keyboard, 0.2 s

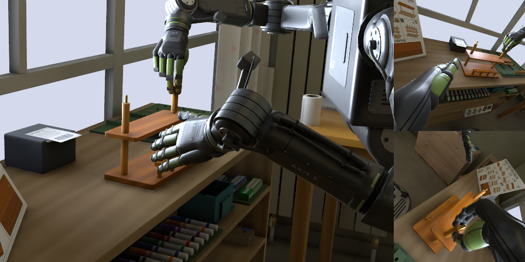R -33 297 1514, 0 100 -5, -15 -5 -99, 8, tips 15 36 124, 24 58 125, 6 60 126, -10 40 60, -21 40 55. L 51 311 1045, 35 57 74, 92 -7 -38, 28, tips 56 -104 74, 26 -141 100, 4 -153 102, -18 -145 97, -40 -123 85. Base. Camera 469, 2 26 97, 100 -6 0

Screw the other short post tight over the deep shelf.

R> d1 e20 x8 thumb 1 1 -1 index 0 -2 -1 middle 0 -1 -1 ring 0 1 -1 little 0 1 -1 L> x1
